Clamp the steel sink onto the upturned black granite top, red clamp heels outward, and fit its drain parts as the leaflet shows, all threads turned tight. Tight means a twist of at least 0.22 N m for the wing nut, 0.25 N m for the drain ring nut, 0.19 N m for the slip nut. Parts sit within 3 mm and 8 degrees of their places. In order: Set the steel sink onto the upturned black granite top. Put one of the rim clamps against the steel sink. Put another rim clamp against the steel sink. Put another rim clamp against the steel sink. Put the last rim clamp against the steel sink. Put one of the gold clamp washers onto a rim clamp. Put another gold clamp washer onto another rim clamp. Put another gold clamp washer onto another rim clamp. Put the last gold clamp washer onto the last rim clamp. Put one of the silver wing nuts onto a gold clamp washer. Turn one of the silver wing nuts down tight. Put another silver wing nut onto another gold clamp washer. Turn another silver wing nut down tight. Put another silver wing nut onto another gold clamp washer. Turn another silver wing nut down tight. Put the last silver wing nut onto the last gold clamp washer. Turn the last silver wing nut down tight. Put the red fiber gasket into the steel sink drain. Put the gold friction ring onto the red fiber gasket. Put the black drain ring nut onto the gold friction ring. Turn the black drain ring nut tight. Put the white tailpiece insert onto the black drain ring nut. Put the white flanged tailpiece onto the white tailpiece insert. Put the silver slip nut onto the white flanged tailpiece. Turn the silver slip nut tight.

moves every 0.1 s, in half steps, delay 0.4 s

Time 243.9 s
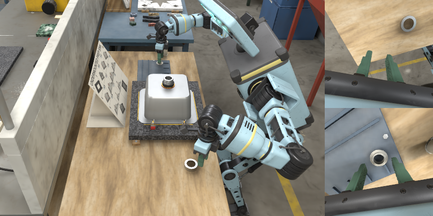C539 R504760690500600500523500597056e578697711 L544725448500600500550500587031e615695424

hold
R500500502500500500493
hold
R500500500
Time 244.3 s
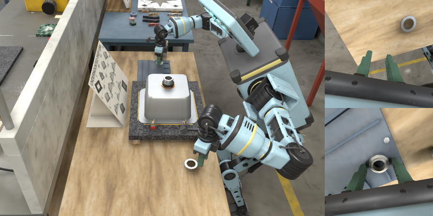C539 R504766691500600500523500597056e578698710 L544725448500600500550500587031e614695424

hold
hold
R500500500500500500493
hold
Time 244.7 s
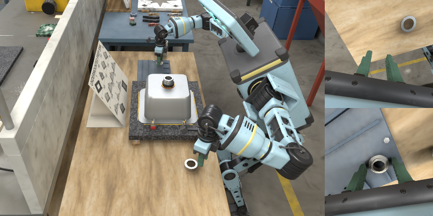C539 R504766691500600500523500597056e578698710 L544725448500600500550500587031e614695424

R500500500500500500493
hold
R500500500500500500493
hold
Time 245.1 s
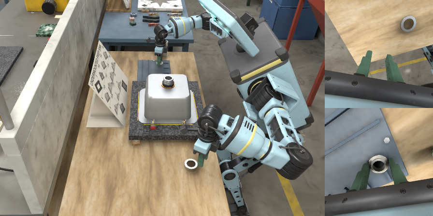C539 R504766691500600500523500597043e578698710 L544725448500600500550500587031e614695424

hold
hold
hold
R502500502
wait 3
R500486500
R500472496
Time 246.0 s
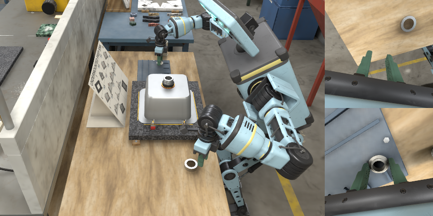C539 R504766691500600500523500597043e578698710 L544725448500600500550500587031e614695424

R502466474
R506466447
R505458419
R508448401
R509442393e464476483
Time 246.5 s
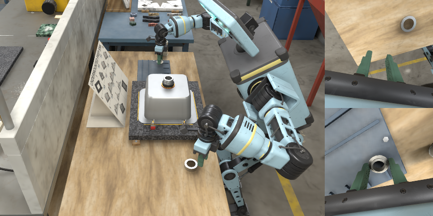C539 R504763691500600500523500597043e578698711 L544725448500600500550500587031e614695424

R509442391
R509442391
R509444393
R509444393500500500500
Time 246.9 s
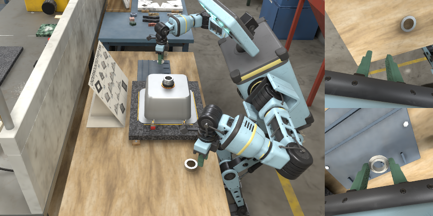C539 R505754674500600500523500597043e575696709 L544725448500600500550500587031e614695424

R509442391
R509442391e443462447
R509444393
R509444393
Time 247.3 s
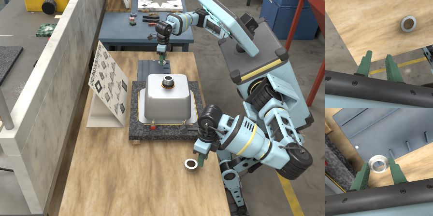C539 R507741650500600500523500597043e564691703 L544725448500600500550500587031e614695424

R509444391
R509442391
R509444391
R509446391e464456409
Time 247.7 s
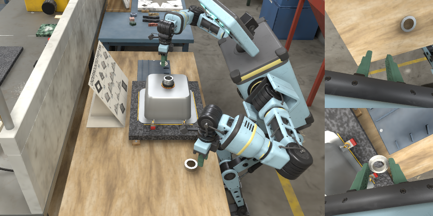C539 R510728626500600500523500597043e551683691 L544725448500600500550500587031e614695424

R509452389e472454404
R509464389e476466402
R509478391
R506490411
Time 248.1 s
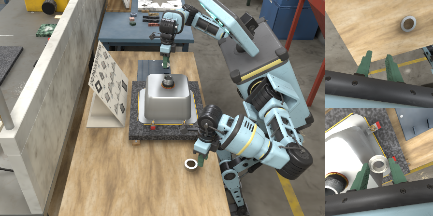C539 R512717605500600501523499597043e540675673 L544725448500600500550500587031e614695424

R505498437
R503510468
R501520492
R500516502
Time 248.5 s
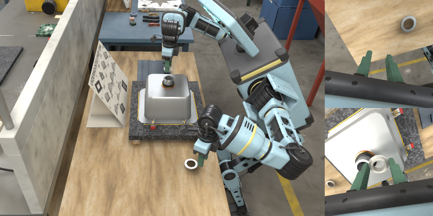C539 R514708578501600501523499597043e535668651 L544725448500600500550500587031e614695424

hold
hold
R500502500
R498504500
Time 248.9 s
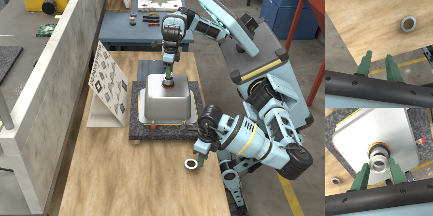C539 R515709569500600500523499597043e533668643 L544725448500600500550500587031e614695424

R498506500
R500508500
R500510502
R500508502
R500508500
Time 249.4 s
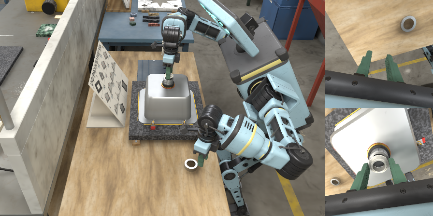C539 R515711569500600500523500597043e533669643 L544725448500600500550500587031e614695424

R500508498
R500508500
hold
R502506500500500500500
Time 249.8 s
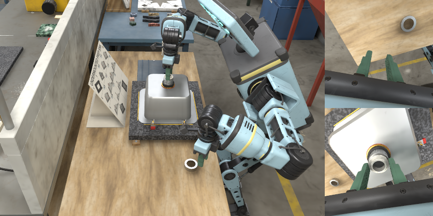C539 R515712569500600500523500597043e533670644 L544725448500600500550500587031e614695424

hold
hold
R500500500
hold
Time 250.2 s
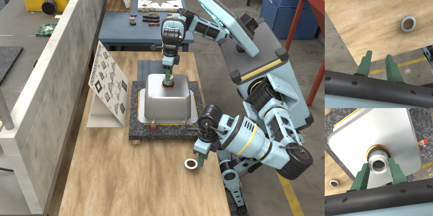C539 R515714569500600500523500597043e533670644 L544725448500600500550500587031e614695424

hold
hold
R500500500500500500512
hold
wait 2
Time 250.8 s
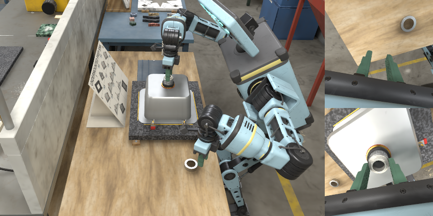C539 R515714569500600500523500597043e533670644 L544725448500600500550500587031e614695424

R500494500
R500480500
R501472512
R502476544
R499484582
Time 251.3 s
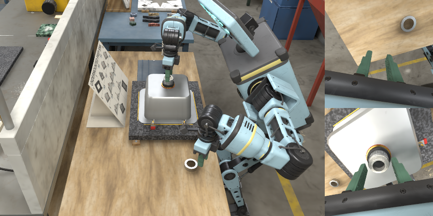C539 R515714569500600500523500597055e533670644 L544725448500600500550500587031e614695424

R500492612
R501502628
R501516630
R501526628
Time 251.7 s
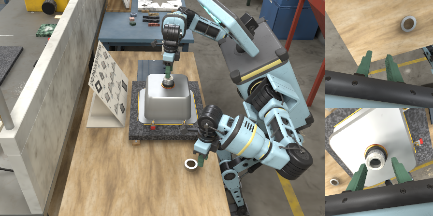C539 R515709573500600500523500597055e534668648 L544725447500600500550500587031e614695424

R501528628e559530605
R501528630e566528597
R503528630e570532586
R501530630e573534578
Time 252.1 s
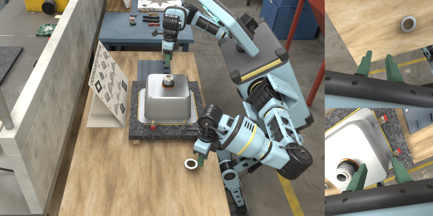C539 R515709600500600500523500597055e541672671 L544725448500600500550500587031e614695424

R501528628e574534568
R501528628e577528560
R501528628
R501528628
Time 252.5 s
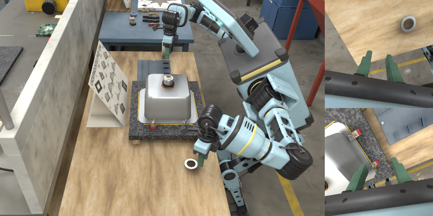C539 R515716629500600500523500597055e555680693 L544725448500600500550500587031e614695424

R501528628
R501528628
R501528628
R501528628
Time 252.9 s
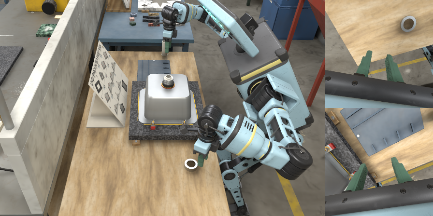C539 R515722657500600499522501597055e572686707 L544725448500600500550500587031e614695424

R499528629502502500500
R499528627
R500526616500500500500
R500520598
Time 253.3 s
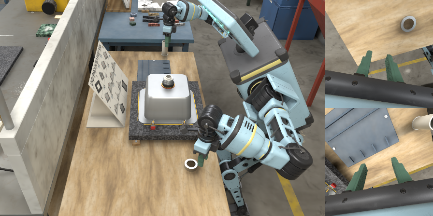C539 R515727682500600499523501597055e586692713 L544725448500600500550500587031e614695424

R498514566
R497508536
R497502514502500500500
R498500502
